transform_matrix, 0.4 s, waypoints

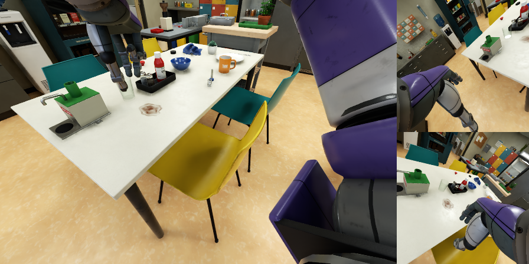R 509 -148 276, 0 0 -100, 76 -65 0, 48, tips 15 15 124, 24 78 125, 6 78 125, -10 40 66. L 499 249 277, 0 0 -100, -100 0 0, 96, tips 15 12 123, 21 -106 124, 4 -106 125, -13 -107 122. Base. Head -42 43. Camera 193 -55 400, 54 -49 -68, -67 -74 0
right matrix: 0.651 0.759 0.002 0.509 0.759 -0.651 -0.002 -0.148 0.000 0.003 -1.000 0.276; gripper: 0.048; thumb: 0.015 0.015 0.124; index: 0.024 0.078 0.125; middle: 0.006 0.078 0.125; ring: -0.010 0.040 0.066
left matrix: 0.001 -1.000 0.001 0.499 -1.000 -0.001 -0.001 0.249 0.001 -0.001 -1.000 0.277; gripper: 0.096; thumb: 0.015 0.012 0.123; index: 0.021 -0.106 0.124; middle: 0.004 -0.106 0.125; ring: -0.013 -0.107 0.122
base: 0.000 0.000 0.000
head: -0.733 0.751

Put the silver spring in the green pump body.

right matrix: 0.651 0.759 0.003 0.509 0.759 -0.651 -0.001 -0.148 0.001 0.003 -1.000 0.276; middle: 0.006 0.079 0.125; ring: -0.010 0.041 0.066
left matrix: 0.001 -1.000 0.000 0.498 -1.000 -0.001 -0.001 0.249 0.001 0.000 -1.000 0.277
base: -0.019 -0.051 0.001
